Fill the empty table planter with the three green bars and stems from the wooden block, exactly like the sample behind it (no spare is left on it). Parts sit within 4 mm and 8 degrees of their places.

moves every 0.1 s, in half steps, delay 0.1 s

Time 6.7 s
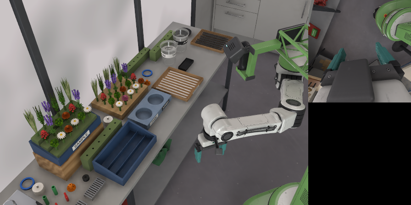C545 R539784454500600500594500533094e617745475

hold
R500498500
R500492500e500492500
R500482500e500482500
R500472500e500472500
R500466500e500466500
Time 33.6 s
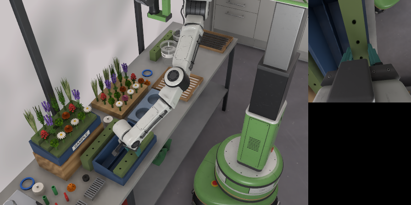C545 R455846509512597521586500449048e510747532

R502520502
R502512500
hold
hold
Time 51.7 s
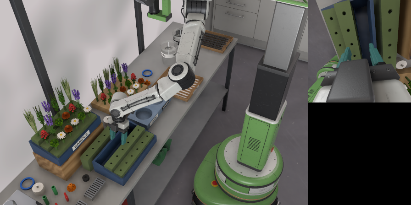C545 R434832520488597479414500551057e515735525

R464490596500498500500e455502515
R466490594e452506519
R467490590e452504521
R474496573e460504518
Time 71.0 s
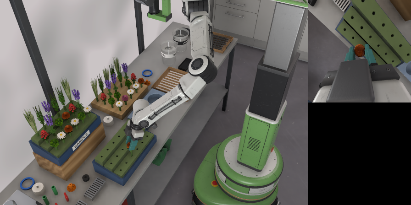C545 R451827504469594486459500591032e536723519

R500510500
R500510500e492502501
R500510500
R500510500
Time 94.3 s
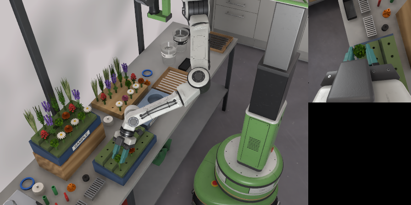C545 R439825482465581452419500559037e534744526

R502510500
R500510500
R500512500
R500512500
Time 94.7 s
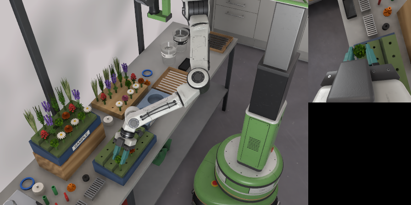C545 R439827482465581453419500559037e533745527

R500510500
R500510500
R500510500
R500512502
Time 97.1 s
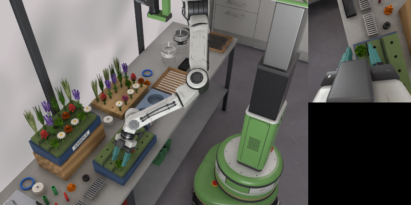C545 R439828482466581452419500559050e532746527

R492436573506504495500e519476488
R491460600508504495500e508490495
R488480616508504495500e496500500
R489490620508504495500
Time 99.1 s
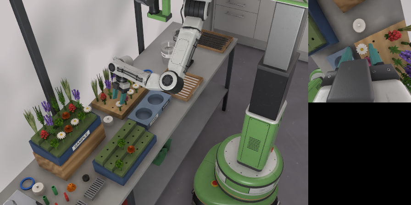C545 R429832589476594475430501571053e504763546

hold
hold
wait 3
R500498498
hold
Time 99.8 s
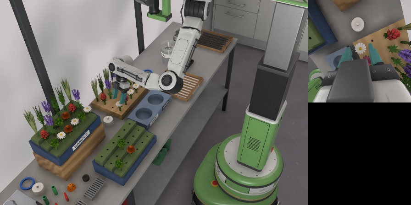C545 R429832590476594476430500571053e504764547

R500500498
hold
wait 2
R500518500
R502536500500502500497
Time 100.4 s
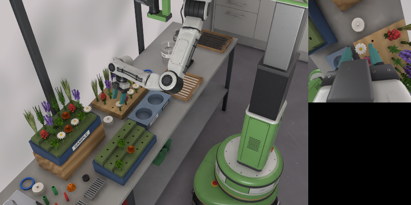C545 R429832589476594476430500571053e504764547

R502542500
R500536500
R500522500
R500508502500500500497
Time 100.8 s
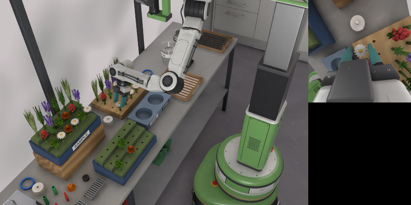C545 R429839589476594476430500572050e505766549

hold
R500498500500500500497
hold
R502498500500500500497
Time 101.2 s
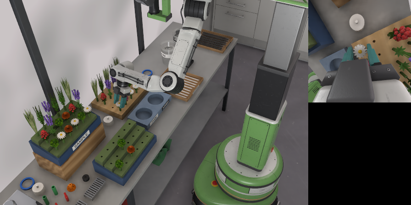C545 R429841590476594476430500572044e505767550

R502500500
R500500500500500500497
hold
hold
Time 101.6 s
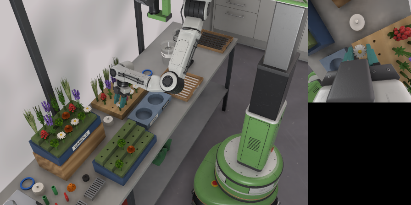C545 R429841589476594476430500572040e505767550

R500500500500500500497
hold
hold
R500476500500500502497
R500448498e496480482
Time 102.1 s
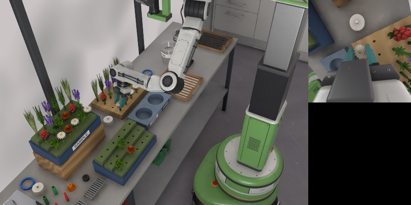C545 R429840589476594476430501572037e505767550

R498426484e497468470
R498420466
R495436434500500498497
R492460408500502498500
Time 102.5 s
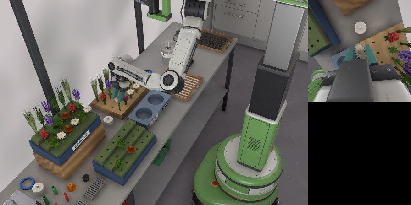C545 R429826585475594476430500572035e505761544

R489474395e536462456
R485476393502504500500e532462460
R479476394e524462465
R475476394500502500500e517464472
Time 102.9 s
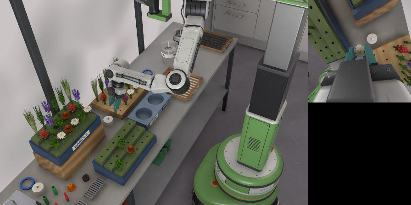C545 R426820563475594477432500573034e511754536

R477476394498502502500e513466474
R479476394500504502500
R483476393
R488474393500502500500
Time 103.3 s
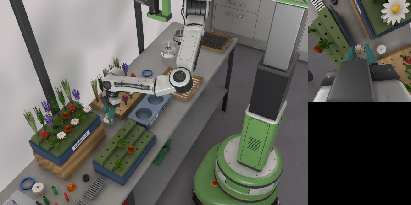C545 R421815541474594478433500575034e514747530

R498478392e516472482
R510482390500502500500e522474484
R527490395500504500500e535482484
R542496401e543490487
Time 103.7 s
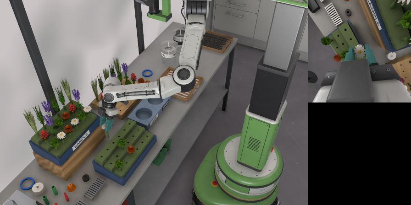C545 R422811518474594478435500576034e518741527

R556504407498502500500e553498490
R567512416498502500500e560502494
R577524427500502500500e564506497
R576532438500502500500
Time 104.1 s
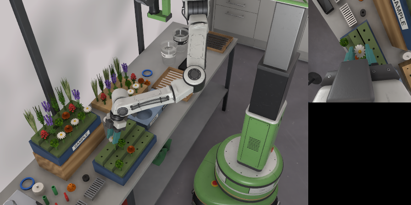C545 R434813500474594478436500577034e528740525

R556544458
R530550479
R511534493
R504512498500500500500
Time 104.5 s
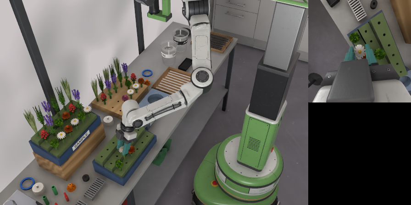C545 R443821492473594478437500577034e536744526

R500500500
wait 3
R500500500
R502504500
R504508500
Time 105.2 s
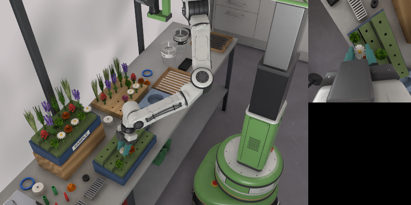C545 R444822492473594478437500577034e536745526

R504510500
R502510500
R500510502
R500510502
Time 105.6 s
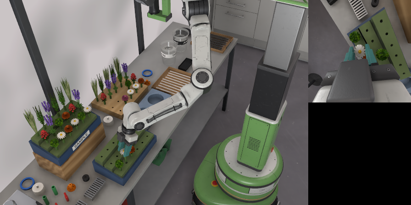C545 R444824492473594478437500577034e536746527

R500510500
R500510500
R500510500
R500510500
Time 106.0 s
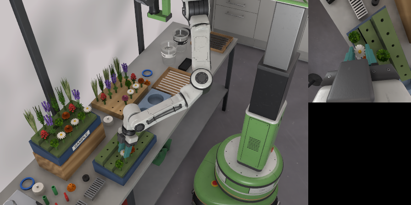C545 R444826492473594478437500577034e536747528

R500510500
R500510500
R500510500
R500510500
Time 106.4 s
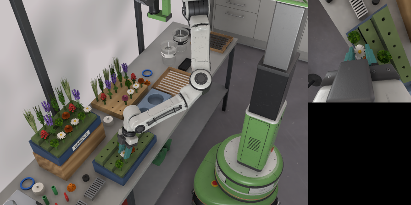C545 R444829492473594478437500577034e535748528

R500510502
R500510500
R500510500
R500510500
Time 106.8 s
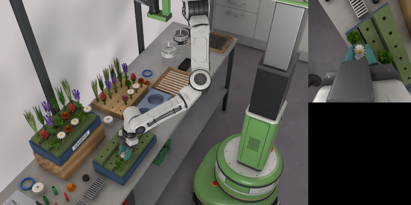C545 R444831492473594478437500577034e535750529

R500510500
R500510500
R502510500
R502510500500500500513
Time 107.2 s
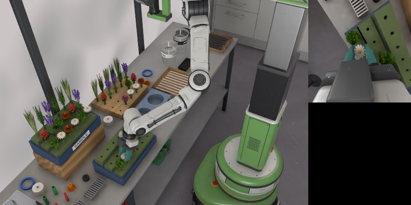C545 R444833492473594478437500577034e534751530

R502508500
hold
R500500500
hold
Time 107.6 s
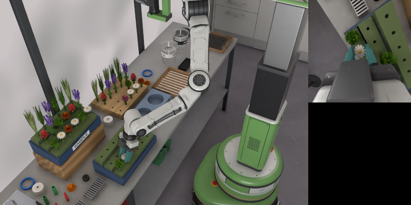C545 R444835492473594478437500577037e534751530

hold
hold
hold
R500474500e507482489
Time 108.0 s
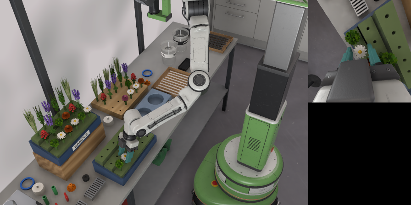C545 R444835492473594478437500577047e534751530

R500446502500500500504e514470482
R501424512e522464480
R499418530e526466481
R500438560500502500500e527478489
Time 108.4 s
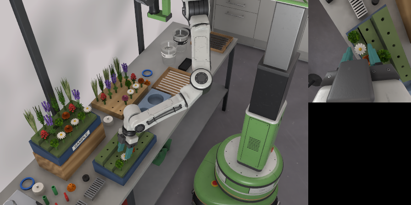C545 R444826493473594478437500577047e536746527

R500468591500504500500e522494498
R500492609500506500500
R498504611
R498510611502504500500
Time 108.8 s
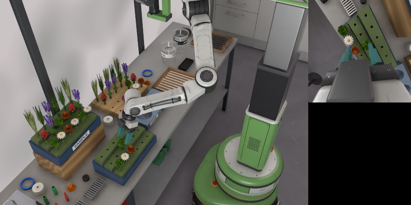C545 R444817509473594478439500579051e541744526

R500514611502506500500
R500514611e489522511
R500514611500504500500
R500514611500504500500
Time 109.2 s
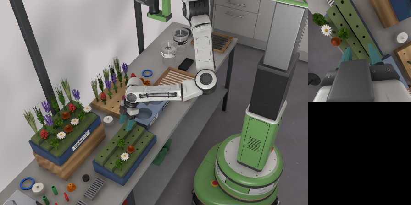C545 R444819532472594480441500581051e541750529

R500514609500506500500
R500514611
R500514609500504498500
R500514611500504498500
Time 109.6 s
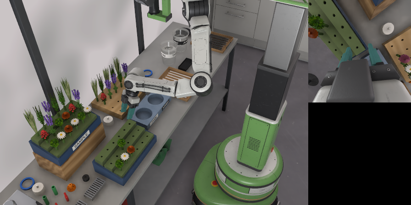C545 R444822555471594480444500583051e537756533

R500514609500506500500e457532529
R500514611e455532533
R500514609502504500500
R500514611502504500500
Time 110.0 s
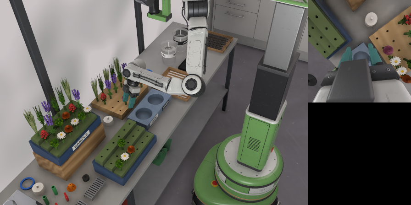C545 R444825575471594481446500584051e528763539

R500514611500506500500
R500512611
R499512605500504500500
R499512587500504500500
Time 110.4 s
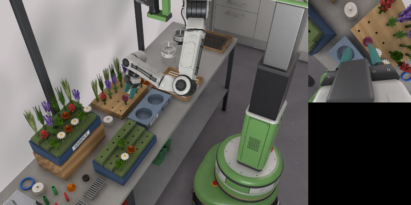C545 R444828601470594483449500586051e518772550

R501512562
R501508532
R499502512
hold
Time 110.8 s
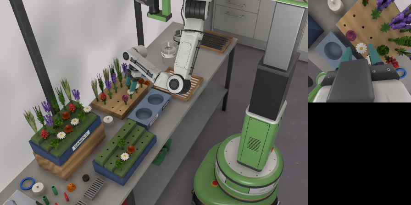C545 R444831615470594483451500587051e513777558

hold
hold
R500514500
R500530500
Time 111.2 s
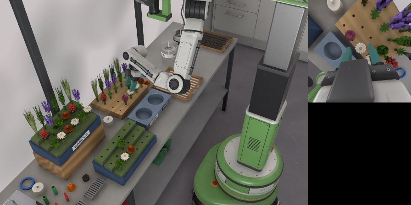C545 R444831615470594483451500587051e513777559

R500538500
R500536500500502500497
R500530500
R502524500
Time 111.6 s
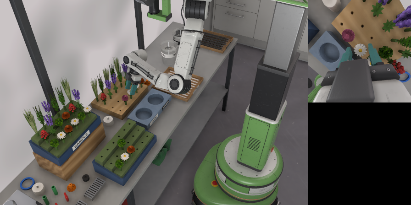C545 R444838615470594483451500587051e514778559

R502512500
R500504500500500500497
hold
R500500500500500500497
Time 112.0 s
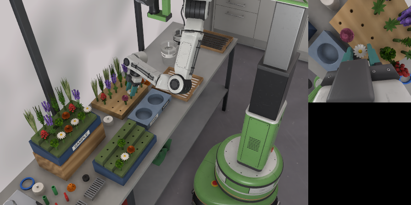C545 R444841615470594483452500587045e514778560

hold
R500498500500500500497
hold
R500498500500500500497
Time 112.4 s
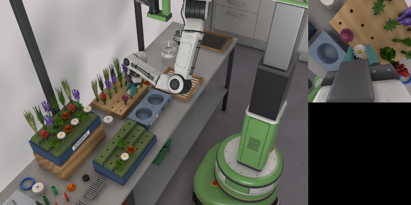C545 R444841615470594483452500587040e514778560

hold
R500500500
R500500500500500500497
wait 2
R500500500500500500497
R500494500
R500472500
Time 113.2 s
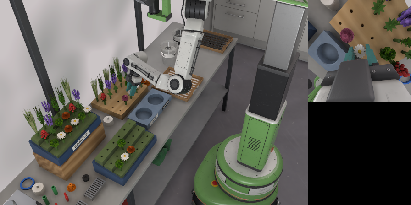C545 R444841615470594483452500587036e514778560

R502448498
R508428483500496500497
R516422462500494500500
R529440431500492500500
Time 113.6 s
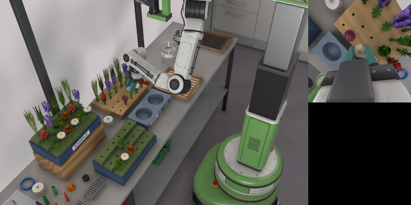C545 R444832614470594483451500587035e514777558

R540468407500488500500
R543482393500486500500
R539482391500486500500
R534482390500486498500
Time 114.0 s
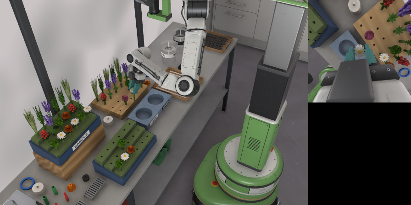C545 R451823596471594481444500583034e525769546

R530482388500486498500
R524482387500486500500
R520482387500486500500
R516484386500486500500
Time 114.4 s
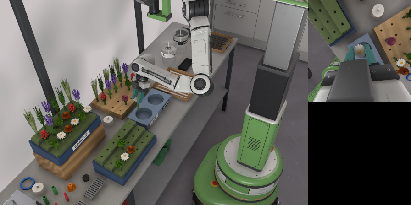C545 R458819573473594478436500577034e541760536

R512484384500486500500
R506488383500486500500
R502490385500486500500
R496496386500486500500
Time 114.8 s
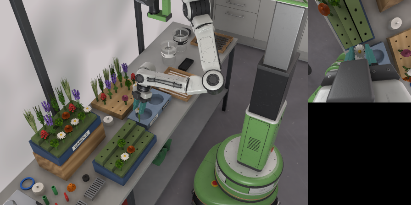C545 R460816549476594476429500570034e551752532

R494502384498486500500e502476486
R488510385498486500500
R484514391500488500500
R487526419500490500500
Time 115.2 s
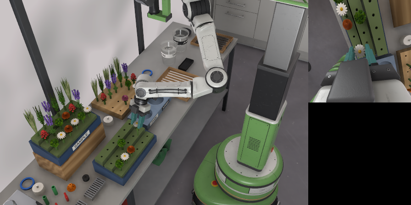C545 R459816525478594473422500563034e553747529

R493536450
R498528478
R499510492500498500500
R500500500
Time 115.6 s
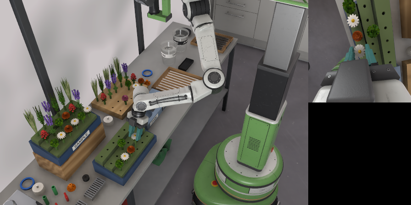C545 R457822513480594473419500559034e550749529

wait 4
R500500502
hold
R500500502
hold
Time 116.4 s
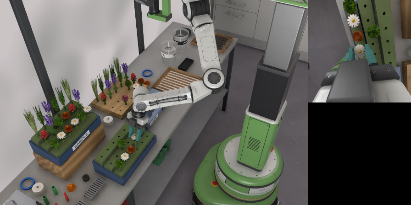C545 R457822513480594473419500558034e550749529

hold
R500502502
R502504504
R505506506
R506508503
R504510504
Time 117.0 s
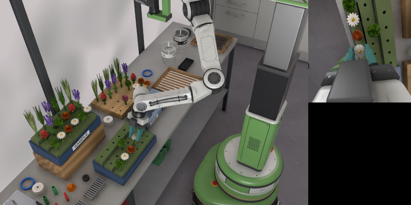C545 R457823513480594473419500558034e550749530

R502510502
R500510500
R500510500
R500512500
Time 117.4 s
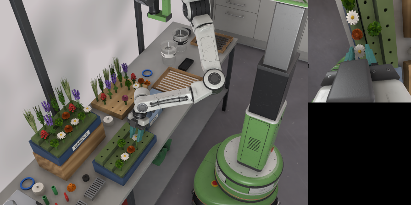C545 R458825514480594473419500558034e550750531

R502512500
R502510500
R500510500
R500510500
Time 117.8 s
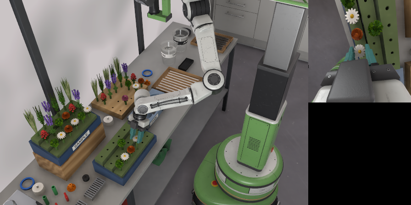C545 R458828514480594473419500558034e550752531

R500510500
R500510500
R500512500e496498500
R500512500
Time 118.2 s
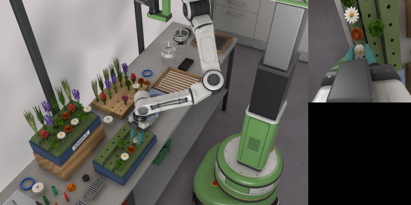C545 R458830514480594473419500558034e550753532

R500510500
R500510502
R500510500
R500510500
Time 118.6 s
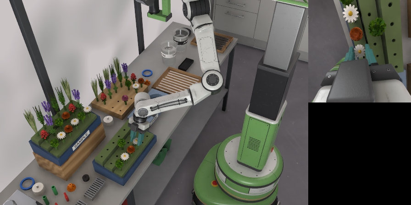C545 R458833514480594473419500558034e549753532

R500510500
R500508500500500500513
hold
hold
